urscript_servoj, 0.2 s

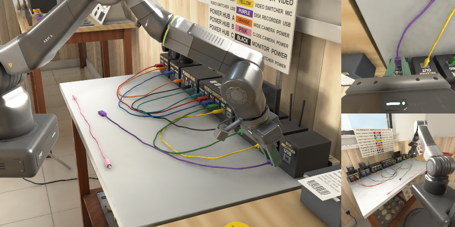R joints 16 63 49 22 49 -50, 782 -203 50, 42 17 -89, -38 93 0, 16. Torso joints 430. Camera 549 -1052 534, -1 92 -40, 100 1 0
servoj([0.2754, 1.0958, 0.8493, 0.3781, 0.8490, -0.8665])
rq_move(218)
set_torso([0.430])

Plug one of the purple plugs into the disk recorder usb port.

servoj([0.2677, 1.1050, 0.8277, 0.3706, 0.8581, -0.8509])
rq_move(254)
